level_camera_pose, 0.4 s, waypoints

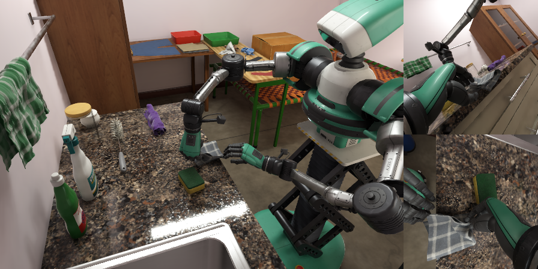R -18 644 783, 14 85 51, -23 53 -82, 0, tips 13 58 119, 22 52 126, 5 39 121, -13 47 121, -28 49 109. L 109 656 790, -74 57 35, 52 82 -25, 28, tips 15 -26 125, 21 -68 125, 4 -68 125, -13 -68 121, -28 -71 109. Base. Camera 826, -1 57 82, 100 1 0
R496661446514585551477553418000t500500500i500500500m500500500r500500500l500500500 L527664447426557535552582475028t500500500i500500500m500500500r500500500l500500500 B500500500

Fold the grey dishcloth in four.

Rt506521486i497479489m501496498 L525664448426557535552582475028l500499500
